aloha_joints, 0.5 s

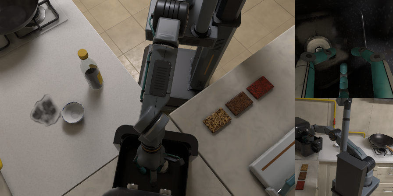R joints -88 64 41 -8 57 23, 64 792 87, -7 43 -90, 70 66 26, 40, tips 0 -29 147, 24 14 147, -24 14 147. Torso joints 573. Camera 59 868 954, 6 -37 -93, -99 -15 -1
[-1.537, 1.125, 0.720, -0.147, 0.992, 0.409, 0.28, 0.000, -0.029, 0.147, 0.024, 0.014, 0.147, -0.024, 0.014, 0.147, 0.573]

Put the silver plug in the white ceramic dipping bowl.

[-1.532, 1.133, 0.685, -0.130, 1.055, 0.295, 0.70, 0.000, -0.058, 0.147, 0.050, 0.029, 0.147, -0.050, 0.029, 0.147, 0.573]
